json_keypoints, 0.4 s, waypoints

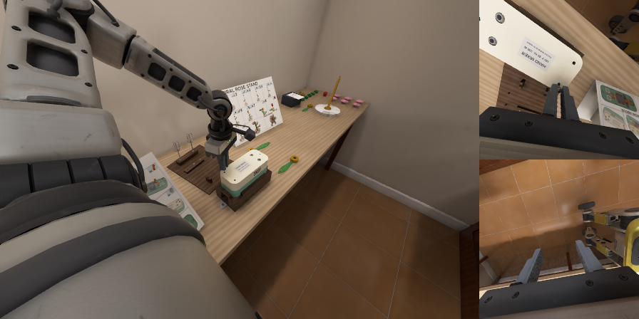R 328 -201 345, 0 0 -100, -100 0 0, 60. L 336 372 173, 0 0 -100, -94 -35 0, 8. Base. Head 45 42. Camera 99 59 550, 52 53 -67, 71 -71 0
{"right": {"points": [328.2, -200.9, 465.2, 368.4, -200.9, 345.2, 288.3, -200.8, 345.2]}, "left": {"points": [336.6, 371.9, 293.1, 323.2, 366.8, 173.1, 349.2, 376.6, 173.0]}, "base": [0.0, 0.0, 0.000], "head": [0.786, 0.735]}

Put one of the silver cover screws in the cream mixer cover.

{"right": {"points": [328.4, -200.7, 465.2, 368.4, -200.7, 345.2, 288.3, -200.6, 345.2]}, "left": {"points": [336.7, 372.8, 285.0, 327.4, 368.7, 165.0, 346.1, 375.8, 165.0]}, "head": [0.784, 0.735]}
